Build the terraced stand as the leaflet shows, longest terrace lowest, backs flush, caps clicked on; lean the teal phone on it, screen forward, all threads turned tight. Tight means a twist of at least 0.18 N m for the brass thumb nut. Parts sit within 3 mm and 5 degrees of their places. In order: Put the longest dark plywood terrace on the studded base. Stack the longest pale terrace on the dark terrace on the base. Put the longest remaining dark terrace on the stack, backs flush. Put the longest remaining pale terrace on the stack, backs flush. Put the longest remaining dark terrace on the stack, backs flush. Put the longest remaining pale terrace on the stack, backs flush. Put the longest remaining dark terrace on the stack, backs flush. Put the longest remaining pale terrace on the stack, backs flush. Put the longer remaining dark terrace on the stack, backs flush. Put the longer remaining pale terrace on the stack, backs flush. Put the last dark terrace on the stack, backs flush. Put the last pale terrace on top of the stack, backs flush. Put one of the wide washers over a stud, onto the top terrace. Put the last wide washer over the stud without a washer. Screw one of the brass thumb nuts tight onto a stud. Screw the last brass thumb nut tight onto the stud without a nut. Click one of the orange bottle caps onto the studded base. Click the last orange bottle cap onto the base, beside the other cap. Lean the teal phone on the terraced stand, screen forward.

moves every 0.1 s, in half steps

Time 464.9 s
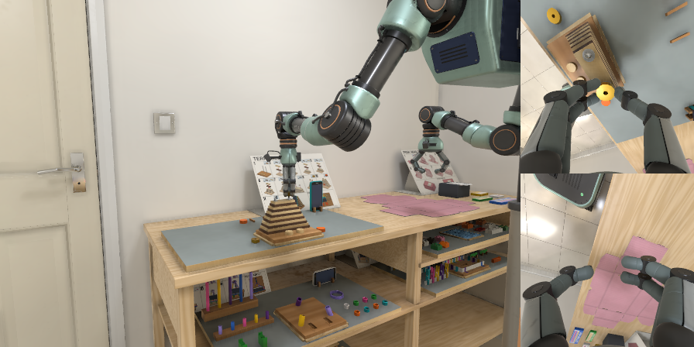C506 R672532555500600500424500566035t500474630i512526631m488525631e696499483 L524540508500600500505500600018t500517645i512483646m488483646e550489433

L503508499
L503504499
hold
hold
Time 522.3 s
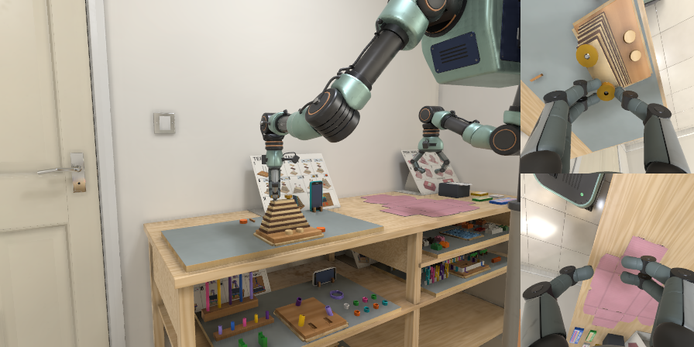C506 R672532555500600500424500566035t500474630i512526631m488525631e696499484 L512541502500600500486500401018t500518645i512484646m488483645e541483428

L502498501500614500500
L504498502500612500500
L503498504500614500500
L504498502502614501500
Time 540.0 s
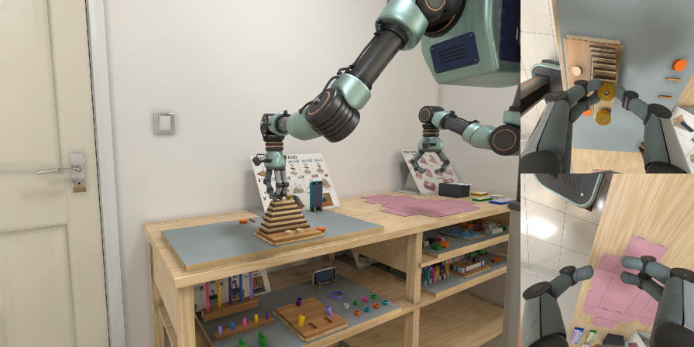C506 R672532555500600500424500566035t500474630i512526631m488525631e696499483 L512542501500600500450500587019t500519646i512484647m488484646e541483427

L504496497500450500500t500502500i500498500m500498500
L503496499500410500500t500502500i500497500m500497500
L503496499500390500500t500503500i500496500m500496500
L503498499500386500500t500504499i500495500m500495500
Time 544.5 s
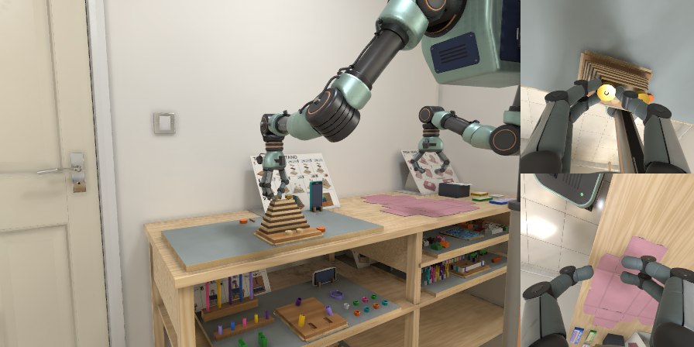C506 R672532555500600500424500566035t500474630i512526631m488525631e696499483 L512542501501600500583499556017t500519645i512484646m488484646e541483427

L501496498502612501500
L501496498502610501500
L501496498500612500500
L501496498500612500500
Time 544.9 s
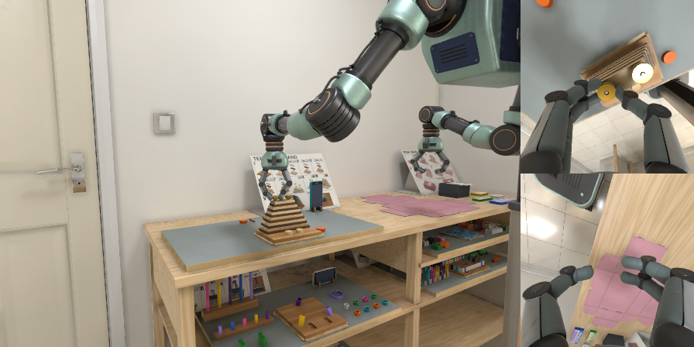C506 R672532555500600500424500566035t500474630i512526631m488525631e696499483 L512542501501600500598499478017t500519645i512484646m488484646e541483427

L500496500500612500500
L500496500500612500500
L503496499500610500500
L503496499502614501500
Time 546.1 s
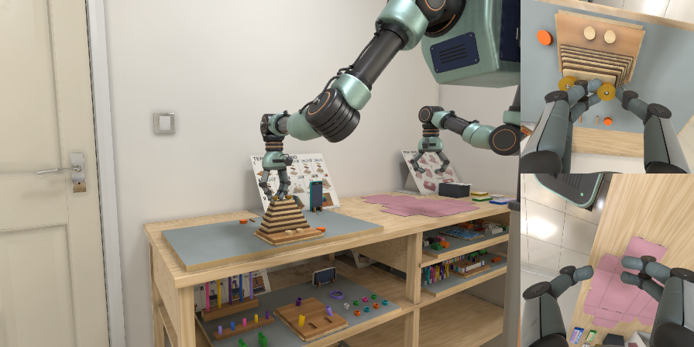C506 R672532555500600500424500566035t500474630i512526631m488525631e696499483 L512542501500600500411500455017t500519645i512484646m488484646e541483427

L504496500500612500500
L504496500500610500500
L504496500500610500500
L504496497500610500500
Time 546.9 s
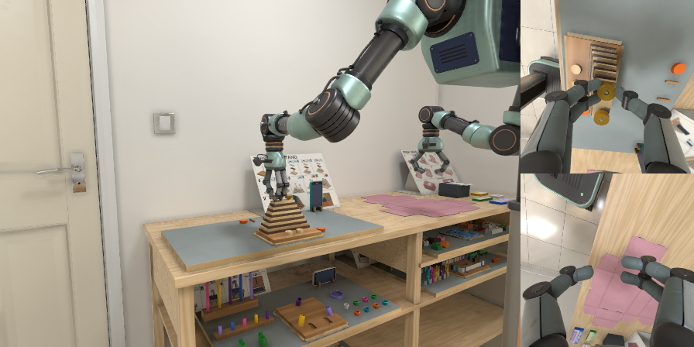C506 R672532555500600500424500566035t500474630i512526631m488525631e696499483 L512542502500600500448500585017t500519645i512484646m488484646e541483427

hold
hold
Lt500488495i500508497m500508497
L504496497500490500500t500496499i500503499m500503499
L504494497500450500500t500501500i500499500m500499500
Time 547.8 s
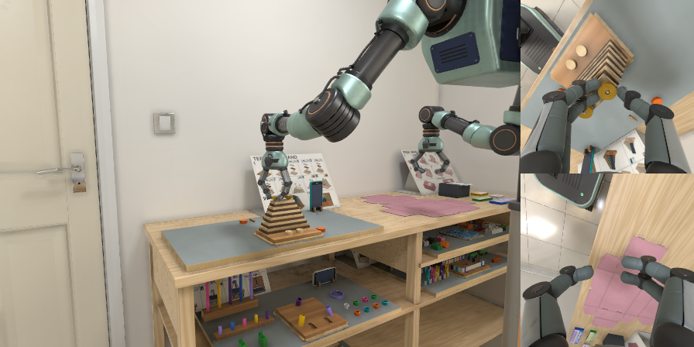C506 R672532555500600500424500566035t500474630i512526631m488525631e696499483 L512542501500600500404500529025t500523646i512481647m488481646e541483427

L501498498499384502500t500502499m500496500
L501496498500386500500
L501496498500386500500
L503498499500388500500i500499500m500499500
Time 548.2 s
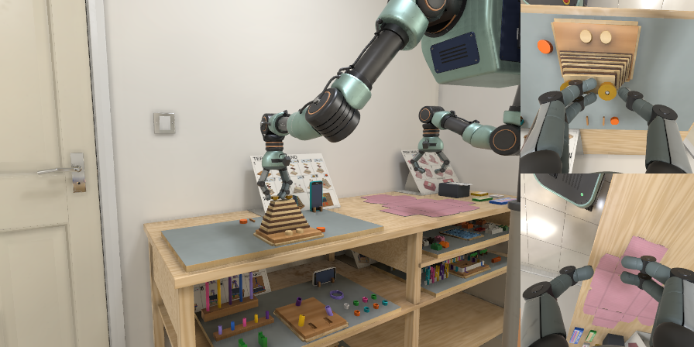C506 R672532555500600500424500566035t500474630i512526631m488525631e696499483 L512542501500600499415500448031t500525645i512477647m488477646e541483427

L503498499500386500500
L503498499500384500500
L501496498499386502500
L501498498499388502500
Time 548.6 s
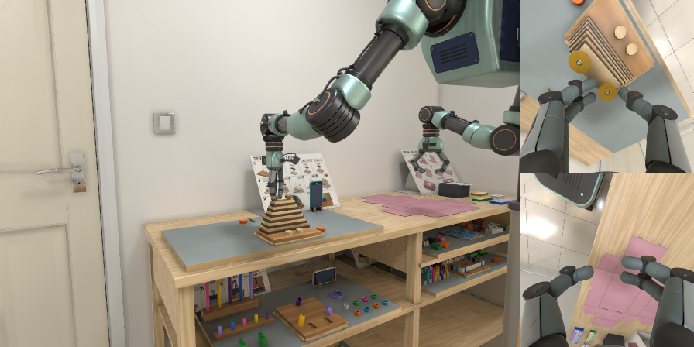C506 R672532555500600500424500566035t500474630i512526631m488525631e696499483 L512542501500600499482499402031t500525645i512476647m488477646e541483428

L503498499500388500500
L503498499502386501500
L501496498502384501500
L501498498500386500500
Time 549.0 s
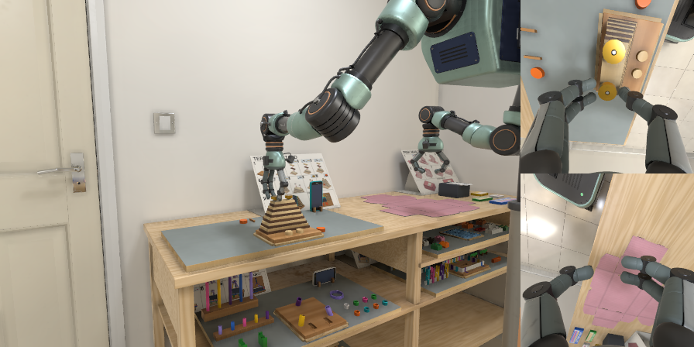C506 R672532555500600500424500566035t500474630i512526631m488525631e696499483 L512542501500600500561500421031t500525645i512476647m488477646e541483427

L503498499500388500500
L503498499500386500500
L503496499500384500500
L504496497500384500500
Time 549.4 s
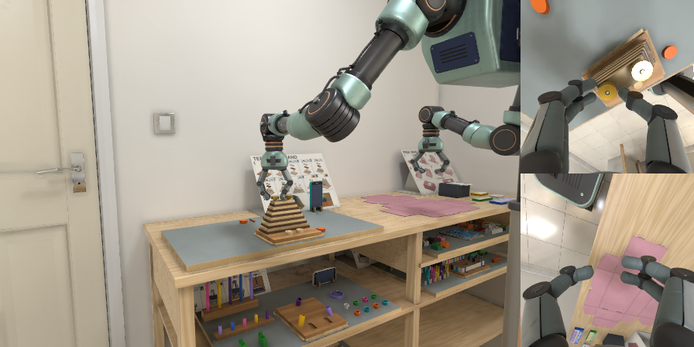C506 R672532555500600500424500566035t500474630i512526631m488525631e696499483 L512542501501600500600499491031t500525645i512476647m488477646e541483427

L503498499500386500500
L503498499500386500500
L503498499500384500500
L501498498500388500500
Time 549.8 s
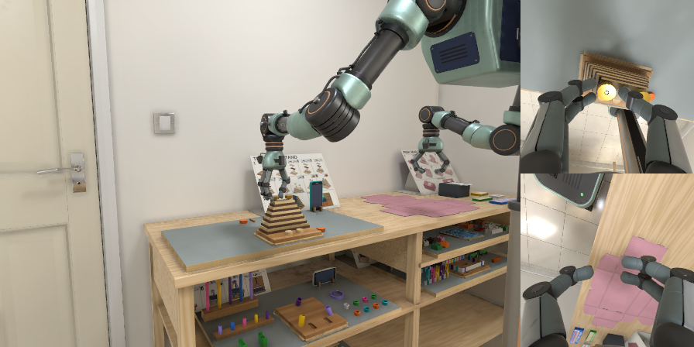C506 R672532555500600500424500566035t500474630i512526631m488525631e696499483 L512542501501600500573499569031t500525645i512476647m488477646e541483427

L501498498499388502500
L503496499499386502500
L503496499500394500500
L503498499500432500500
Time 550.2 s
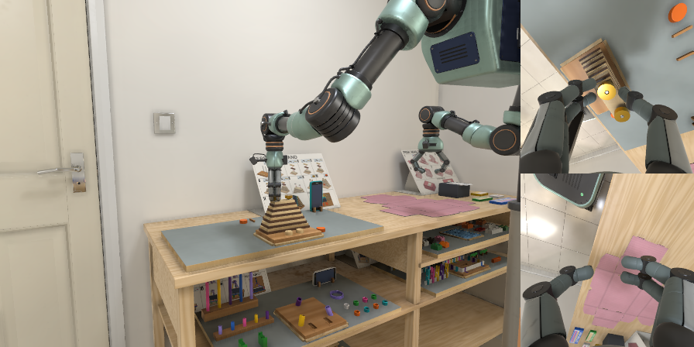C506 R672532555500600500424500566035t500474630i512526631m488525631e696499483 L512542501500600500500500600031t500525645i512476647m488477646e541483427

hold
hold
hold
Lt500496500i500505500m500505500
L502498496
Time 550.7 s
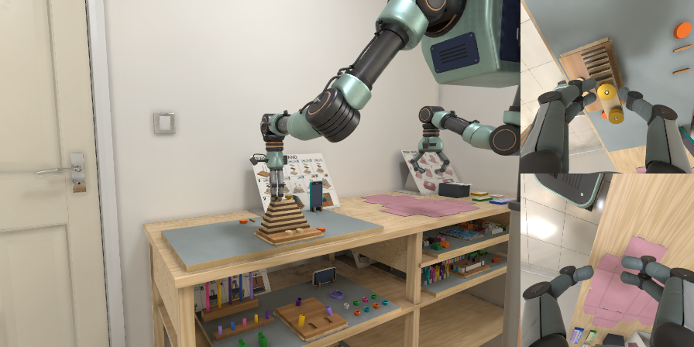C506 R672532555500600500424500566035t500474630i512526631m488525631e696499483 L512542502500600500489500599029t500524645i512477647m488477646e541483427

Lt500496500i500505500
Lt500496500i500505500m500505500
Lt500501500i500505500m500505500
Li500505500m500505500
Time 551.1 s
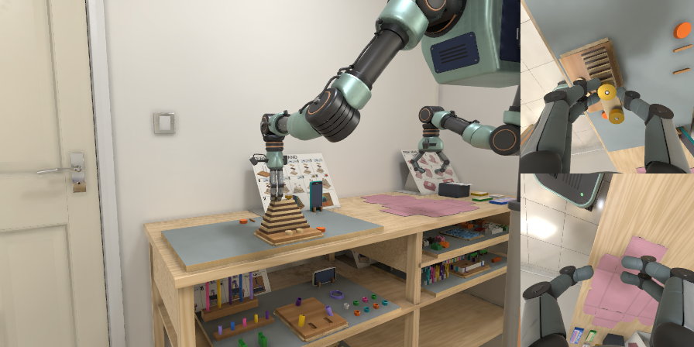C506 R672532555500600500424500566035t500474630i512526631m488525631e696499483 L512542501500600500490500599021t500521645i512483647m488483647e541483427

Lt500499500i500501500m500501500
Lt500492498i500504498m500503499
Lt500486496i500507497m500507497
Lt500483494i500511496m500510496
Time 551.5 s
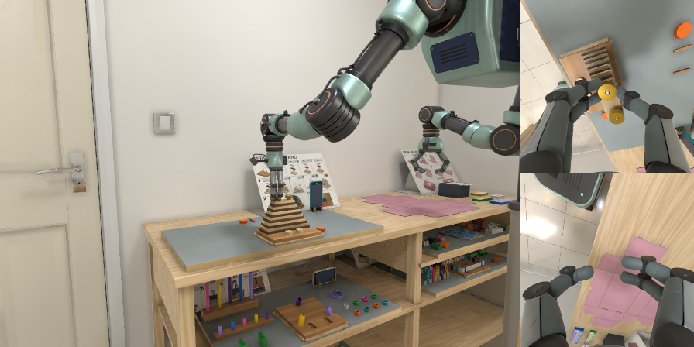C506 R672532555500600500424500566035t500474630i512526631m488525631e696499483 L512542501500600500490500599018t500520645i512484647m488485646e541483427

Lt500485494
L501498498500504500500t500485494i500512496m500511496
L502498496500514500500
L504498497500524500500
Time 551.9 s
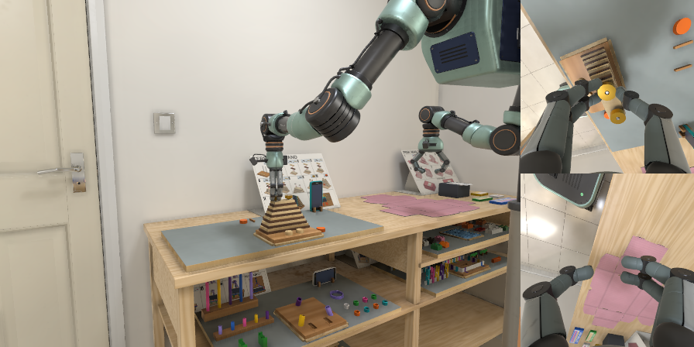C506 R672532555500600500424500566035t500474630i512526631m488525631e696499483 L512542501500600500496500600017t500519645i512485647m488485646e541483427

L501498498500548500500
L501498498500580500500
L501498498502602501500
L501498498502608501500t500490496i500508497m500507497
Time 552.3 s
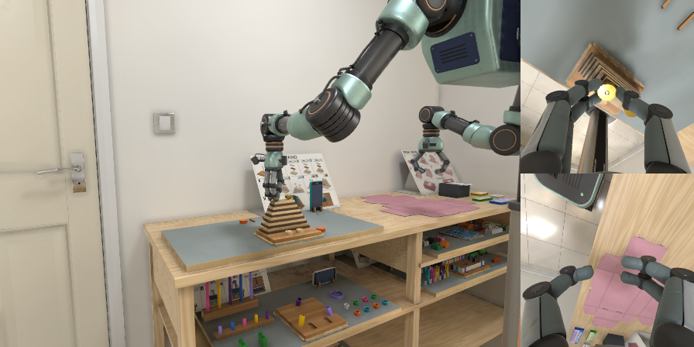C506 R672532555500600500424500566035t500474630i512526631m488525631e696499483 L512542501500600500554500584017t500519645i512485647m488485646e541483427

L501498498500610500500t500489496
L501498498500612500500
L503498499500612500500t500487495i500510496m500508497
L503496499500610500500t500485495i500511496m500510497
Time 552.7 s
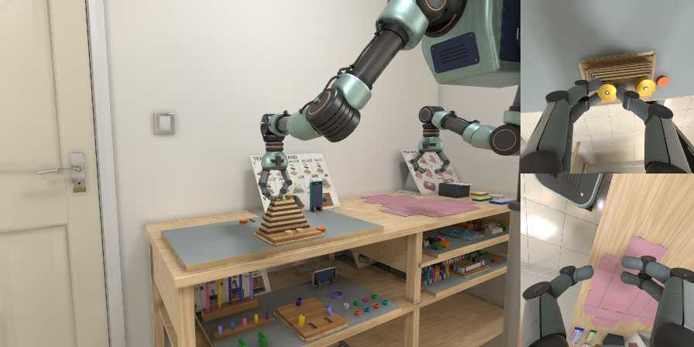C506 R672532555500600500424500566035t500474630i512526631m488525631e696499483 L512542501500600500598500519018t500520645i512485647m488485646e541483427

L503496499500612500500t500488496i500509497m500508498
L501498498500612500500t500486495i500510496m500509497
L501498498500610500500t500485494i500512496m500511496
L503496499500612500500
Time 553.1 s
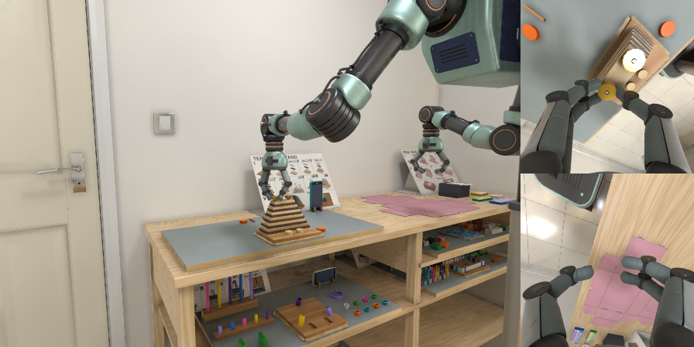C506 R672532555500600500424500566035t500474630i512526631m488525631e696499483 L512542501500600500581500441018t500519645i512485647m488485646e541483427

L503498499500614500500
L503498499500610500500
L503496499500608500500
L503496499500612500500t500486495i500510496m500509496
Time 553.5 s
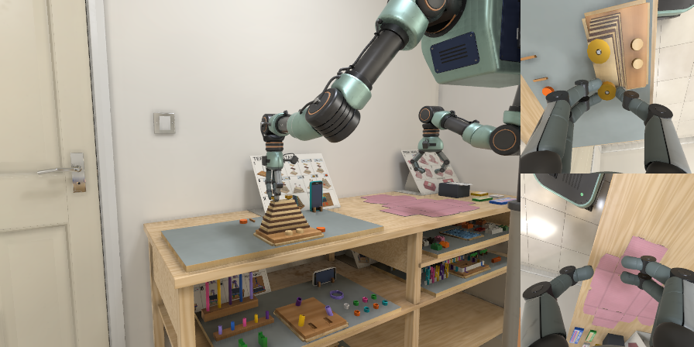C506 R672532555500600500424500566035t500474630i512526631m488525631e696499483 L512542501500600500513500401018t500519645i512485647m488485646e541483427

L503498499500612500500t500485494i500512495m500510496
L503498499500612500500t500486495i500511496m500509496
L503496499500612500500t500485494m500510496
L503496499500610500500
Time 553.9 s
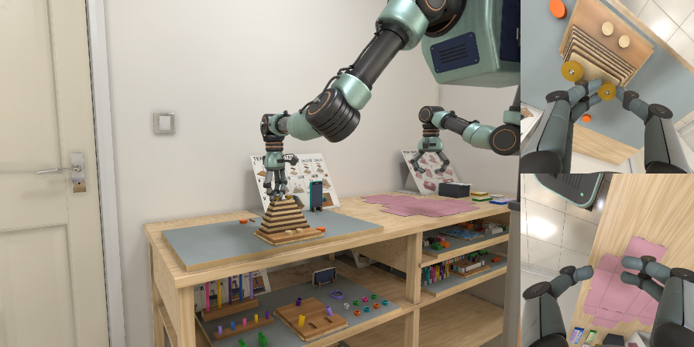C506 R672532555500600500424500566035t500474630i512526631m488525631e696499483 L512542501500600500436500423017t500520645i512485647m488485646e541483427

L503496499500612500500t500486495i500510496m500509497
L503496499500610500500t500485494i500512495m500510496
L504496497500610500500
L504496497500610500500
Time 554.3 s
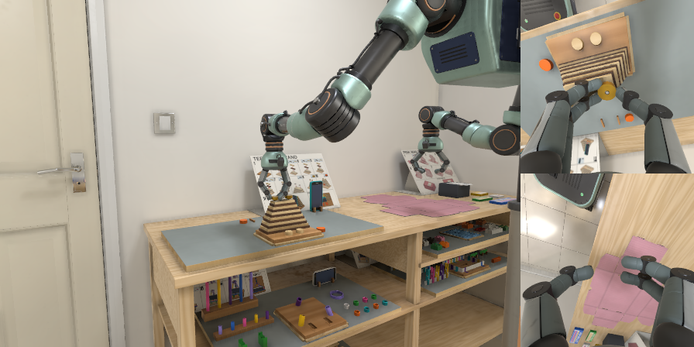C506 R672532555500600500424500566035t500474630i512526631m488525631e696499483 L512542501500600500400500494017t500520645i512485646m488485646e541483427

L504496497500610500500t500487495i500510496m500508497
L503496499500610500500t500486494i500511496m500510496
L503496499502612501500t500489496i500508497m500507497
L502496496502610501500t500488496i500509497m500508497
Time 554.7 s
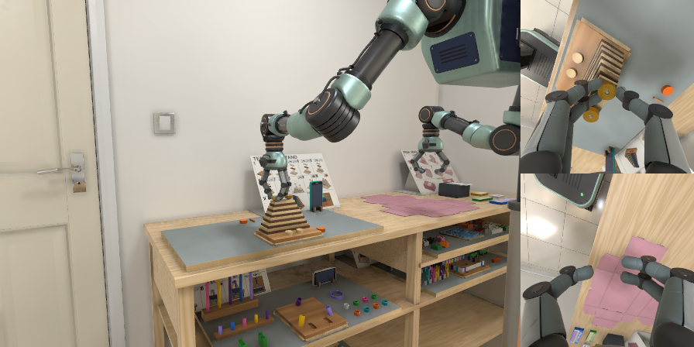C506 R672532555500600500424500566035t500474630i512526631m488525631e696499483 L512542501500600500426500567018t500519645i512484647m488485646e541483427

L502496496499588502500t500490497i500509497m500507498
L503496499499546502500t500489496
Lt500487495i500510497m500509497
Lt500489496i500508497m500507497
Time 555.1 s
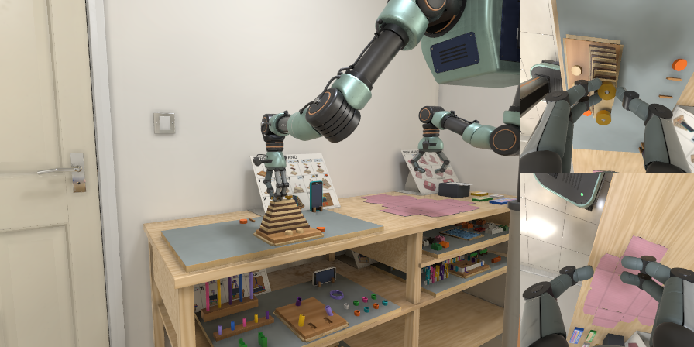C506 R672532555500600500424500566035t500474630i512526631m488525631e696499483 L512542501500600500450500587018t500520645i512484647m488485646e542483427

Li500509497
L501496498500498500500t500495499i500504499m500503499
L501496498500496500500t500499500i500501500m500500501
L502496496500472500500t500501500i500499500m500499500
L502496496500430500500t500502500i500497500m500498500
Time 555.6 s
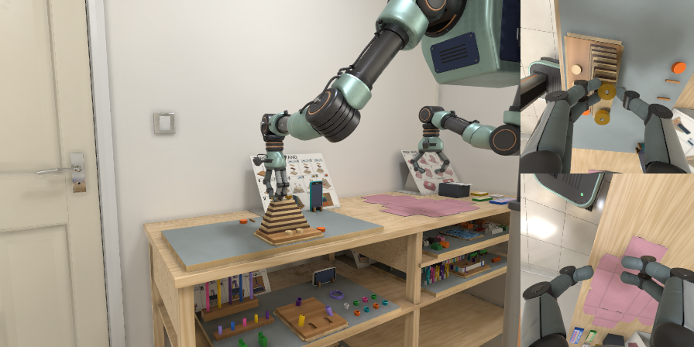C506 R672532555500600500424500566035t500474630i512526631m488525631e696499483 L512542501500600500443500582021t500521646i512483647m488483647e541483427

L503498499500398500500t500504499i500496499m500497499
L503498499500388500500t500505499i500493499m500493499
L503498499500388500500t500503500i500495500
L501498498500386500500t500500501m500496500
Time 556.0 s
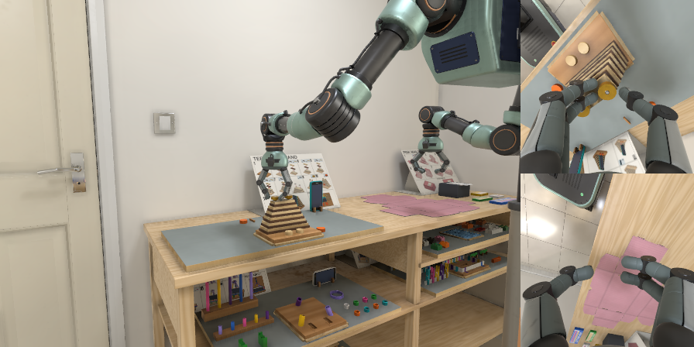C506 R672532555500600500424500566035t500474630i512526631m488525631e696499483 L512542501500600500402500518031t500526645i512478646m488478646e541483427

L503498499500386500500t500499500
L503498499500386500500t500499500
L503496499500386500500
L501496498499388502500
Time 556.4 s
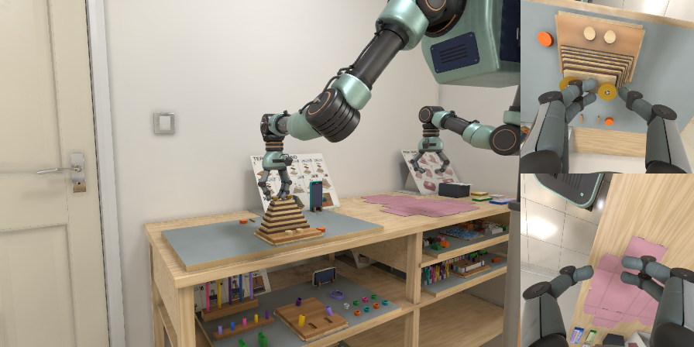C506 R672532555500600500424500566035t500474630i512526631m488525631e696499483 L512542501500600500421500439031t500525645i512477647m488476646e541483427

L501498498499388502500
L503498499500386500500
L503498499500384500500
L501498498500384500500
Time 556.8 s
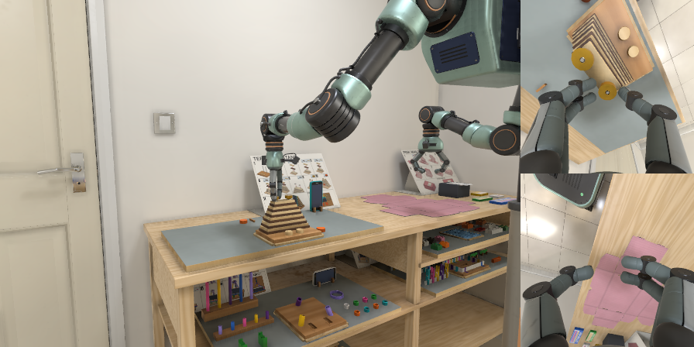C506 R672532555500600500424500566035t500474630i512526631m488525631e696499483 L512542501500600499492499400031t500525645i512477647m488476646e541483428

L502498496500384500500
L502496496500388500500
L503496499500386500500
L503498499500386500500
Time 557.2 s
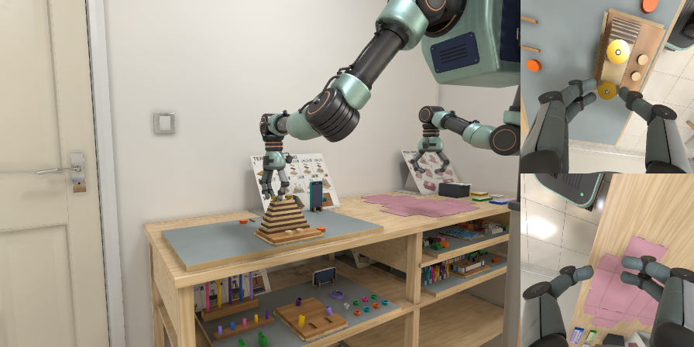C506 R672532555500600500424500566035t500474630i512526631m488525631e696499483 L512542501501600500569499427031t500525645i512477647m488476646e541483427

L503498499500386500500
L503498499499388502500
L503498499499388502500
L503498499502386501500
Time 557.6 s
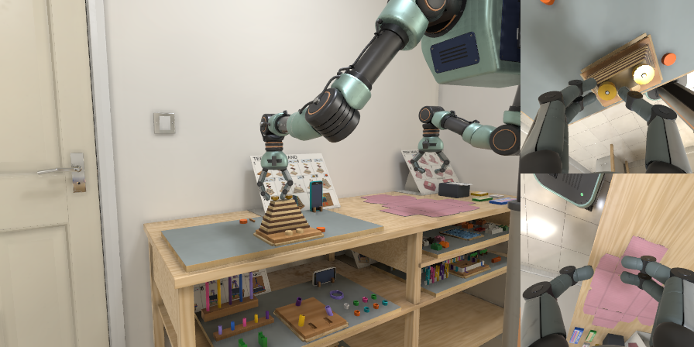C506 R672532555500600500424500566035t500474630i512526631m488525631e696499483 L512542501501600500600499502031t500525645i512477647m488476646e541483428

L501496498502386501500
L503496499500388500500
L503498499500388500500
L503498499500384500500
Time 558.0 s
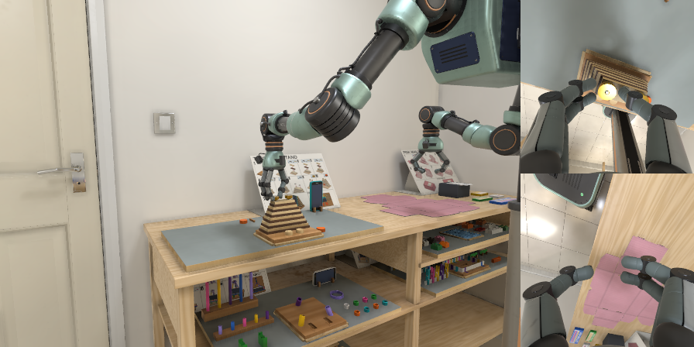C506 R672532555500600500424500566035t500474630i512526631m488525631e696499483 L512542501500600500565499576031t500525645i512477647m488476646e541483427

L504498497500388500500
L504498497500386500500
L501498498500410500500
L501498498500454500500
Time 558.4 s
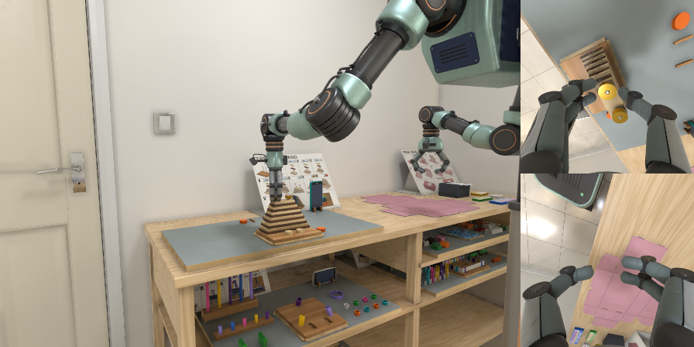C506 R672532555500600500424500566035t500474630i512526631m488525631e696499483 L512542501500600500494500600031t500525645i512477647m488476646e541483427

hold
hold
L503496499
L503498499t500495500i500505500m500504500
hold
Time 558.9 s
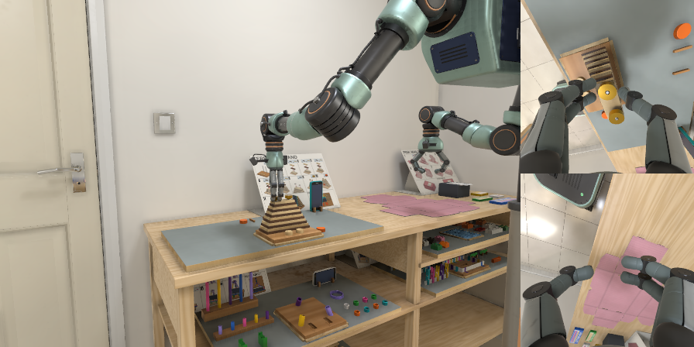C506 R672532555500600500424500566035t500474630i512526631m488525631e696499483 L512542501500600500489500599029t500524645i512478647m488477646e541483427

L503500499500502500500t500495500i500506500m500504500
L503498499500506500500t500501500i500506500m500504500
L503498499500514500500t500501500i500506500m500504501
L503498499500524500500i500501500m500504501
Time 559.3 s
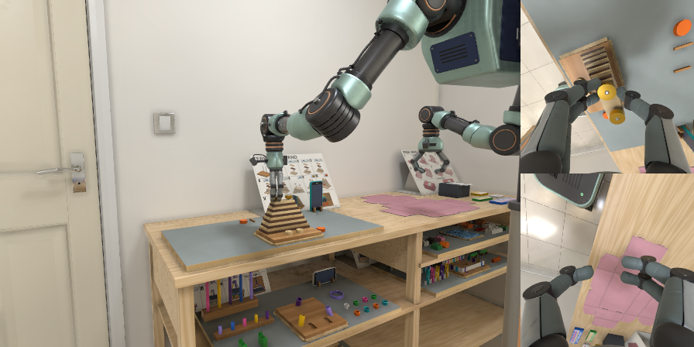C506 R672532555500600500424500566035t500474630i512526631m488525631e696499483 L512542501500600500494500600022t500522646i512483647m488482647e541483427

L503498499500548500500m500505500
L503498499500580500500i500500499m500506500
L500498500502602501500t500491497i500509497m500507497
L500498500502610501500t500482493i500516494m500512494
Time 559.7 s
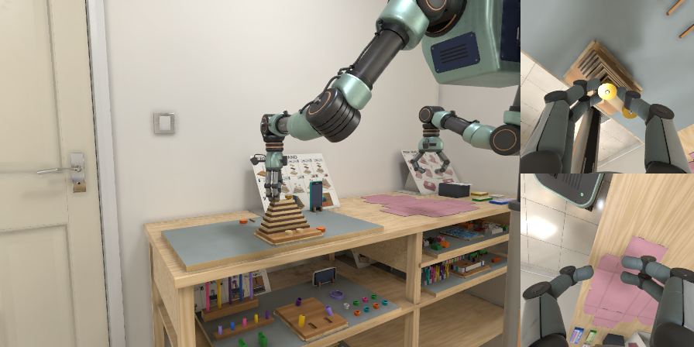C506 R672532555500600500424500566035t500474630i512526631m488525631e696499483 L512542501501600500545499589019t500521645i512483647m488487647e541483427

L500496500500610500500t500476490i500521492m500516492
L500496500500612500500t500478490
L502496501502612501500t500478490
L502496501502612501500
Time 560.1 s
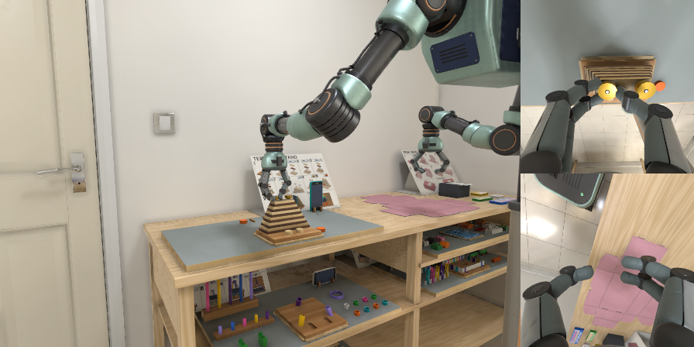C506 R672532555500600500424500566035t500474630i512526631m488525631e696499483 L512542501501600500596499529016t500519645i512484647m488488646e541483427

L502496501500612500500i500521491
L502496501500614500500
L504496502500612500500
L504496502500614500500
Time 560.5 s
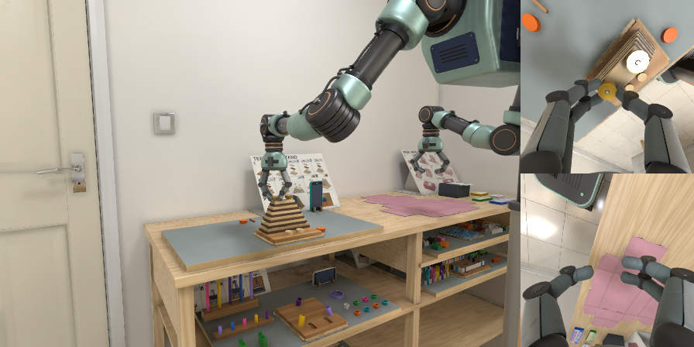C506 R672532555500600500424500566035t500474630i512526631m488525631e696499483 L512542501500600499586500450016t500519645i512484647m488488646e542483427

L504494502500612500500
L504494500501612498500
L506496501501610498500
L504496500500612500500
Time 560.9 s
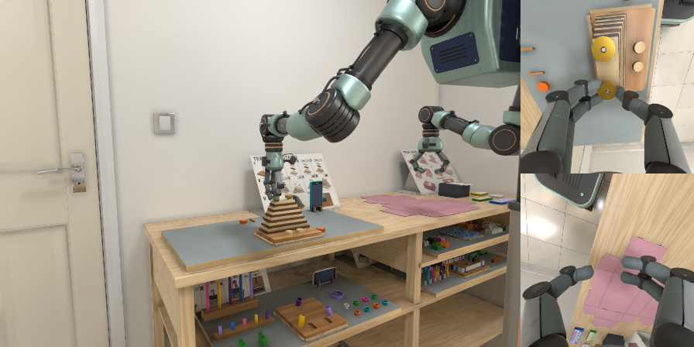C506 R672532555500600500424500566035t500474630i512526631m488525631e696499483 L512542501500600500523499403016t500519645i512484647m488488646e541483428

L504494500500612500500
L505494498500612500500
L505496498500610500500
L505496498500612500500
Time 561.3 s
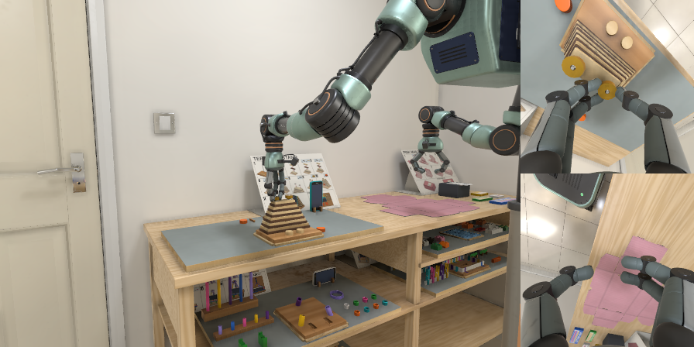C506 R672532555500600500424500566035t500474630i512526631m488525631e696499483 L512542502500600500444500417016t500519645i512484647m488488646e542483428

L505494498500612500500
L504494497500610500500
L504496497500612500500
L504496497500612500500t500481492i500519492m500512495
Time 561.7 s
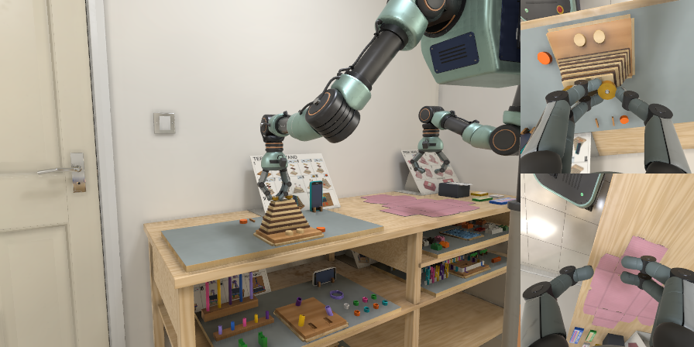C506 R672532555500600500424500566035t500474630i512526631m488525631e696499483 L512542502500600500401500483016t500519645i512484647m488488646e542483428

L502494496502612501500t500484493i500517493m500510496
L502494496502610501500t500485494i500516494m500509497
L502494496499612502500t500483493i500518493m500511496
L501496498499614502500t500481492i500520492m500512495
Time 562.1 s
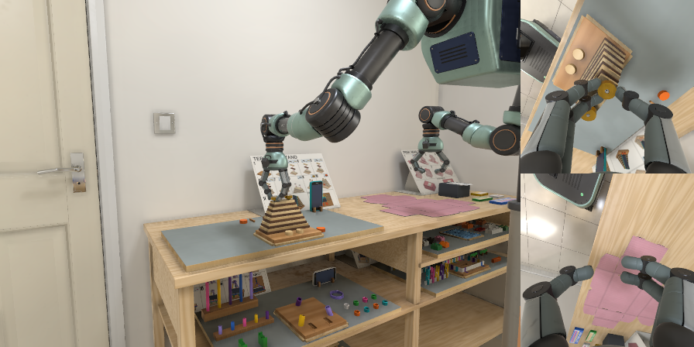C506 R672532555500600500424500566035t500474630i512526631m488525631e696499483 L512542502500600500420500560016t500519645i512484647m488488646e542483427

L501498498500472500500t500480491i500521491m500513495
hold
hold
hold
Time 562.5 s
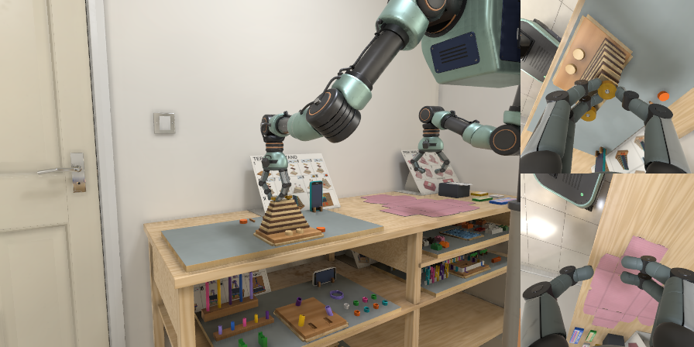C506 R672532555500600500424500566035t500474630i512526631m488525631e696499483 L512542502500600500413500550016t500519645i512484647m488488646e542483428

hold
L504496497502498501500t500484493i500517493m500511495
L502496496502490501500t500494498i500506498m500504499
L501496498500454500500t500501500i500499500m500499500
